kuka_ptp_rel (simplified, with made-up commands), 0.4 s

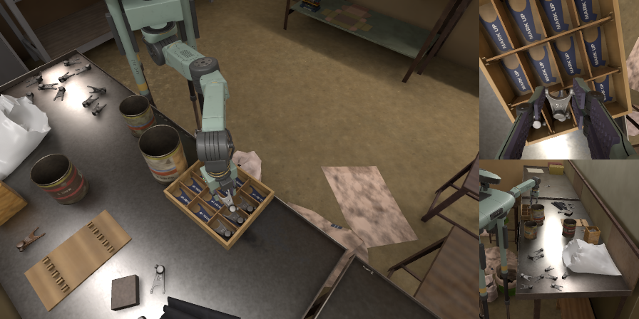R joints -19 104 88 37 85 106 152, 900 10 95, -4 6 -100, -16 98 6, 38. Torso joints 609. Base. Camera 1289 -87 840, -53 20 -82, 37 93 -1

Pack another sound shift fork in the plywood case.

PTP_REL {A1 -1.65, A2 2.26, A3 -0.50, A4 13.28, A5 0.79, A6 -3.00, A7 -19.91}
GRIP(28.6)
